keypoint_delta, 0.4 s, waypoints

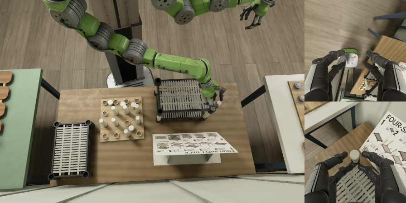R 351 960 340, 50 79 -34, -57 1 -82, 33, tips 19 -25 146, 18 24 147, -18 14 144, -18 -13 144. L 582 926 830, -17 98 -5, 30 0 -95, 51, tips 18 34 147, 18 -34 147, -18 -34 147, -18 33 147. Base. Camera 1266, 2 94 33, 100 -2 0

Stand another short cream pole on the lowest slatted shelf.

R470485501514500519486500477t500488500i500512500m500521503r500478503 L500500500501500496499500505t500500500i500500500m500500500r500500500 B500500500
